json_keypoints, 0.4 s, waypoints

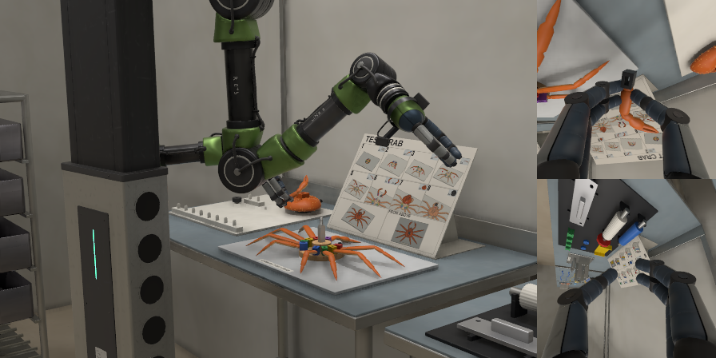R 226 -642 1197, 34 -62 -70, 86 50 -3, 25, tips 0 -21 145, 12 20 147, -12 21 147. L 454 22 991, 56 -28 -78, 71 66 27, 8, tips 0 13 144, 12 -12 146, -12 -13 146. Base. Camera -1056 -1441 1436, 69 70 -18, 71 -70 -2
{"right": {"points": [185.8, -566.8, 1281.6, 206.9, -653.0, 1197.7, 245.6, -630.5, 1196.3], "thumb": [0.0, -21.3, 145.5], "index": [11.5, 20.4, 146.7], "middle": [-11.5, 20.9, 146.9]}, "left": {"points": [387.2, 55.4, 1085.2, 463.9, 31.2, 995.0, 444.0, 12.7, 987.5], "thumb": [0.0, 12.9, 144.1], "index": [11.5, -11.8, 145.6], "middle": [-11.5, -12.9, 145.9]}, "base": [0.0, 0.0, 0.000]}

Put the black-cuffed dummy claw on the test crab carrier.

{"right": {"points": [185.9, -566.8, 1281.4, 207.0, -653.0, 1197.6, 245.7, -630.5, 1196.2], "thumb": [0.0, -21.0, 144.8], "index": [11.5, 20.9, 146.7], "middle": [-11.5, 21.0, 146.8]}, "left": {"points": [399.0, -65.2, 1098.3, 436.2, -100.0, 989.1, 421.8, -113.8, 990.5], "thumb": [0.0, -7.1, 135.1], "index": [11.5, 3.8, 138.7], "middle": [-11.5, 5.2, 137.9]}, "base": [-0.1, -0.2, 0.000]}
